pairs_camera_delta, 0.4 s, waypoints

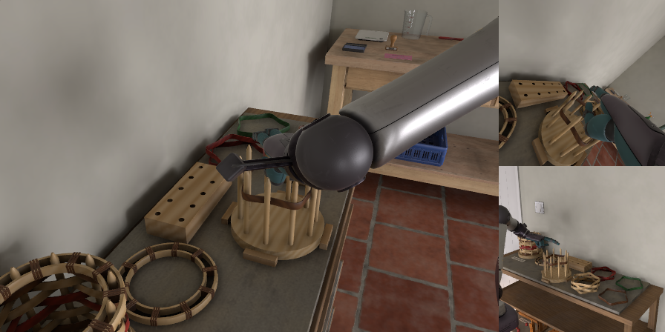R 40 36 635, -5 65 76, -19 -75 63, 51, tips 25 82 91, 27 143 97, 4 153 102, -9 34 65, -19 35 60. Base. Camera 525, 1 -86 -52

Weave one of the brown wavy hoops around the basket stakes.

position x=-29 y=+50 z=-12 rotation rx=+6.7 ry=+24.8 rz=+15.9 grip=+1 thumb thumb_x=+0 thumb_y=+0 thumb_z=+1 index index_x=+0 index_y=+0 index_z=+0 middle middle_x=+0 middle_y=+0 middle_z=+1 ring ring_x=+0 ring_y=+0 ring_z=-1 little little_x=+1 little_y=+1 little_z=+0 | base forward=+0 left=+0 turn_left=+0.0
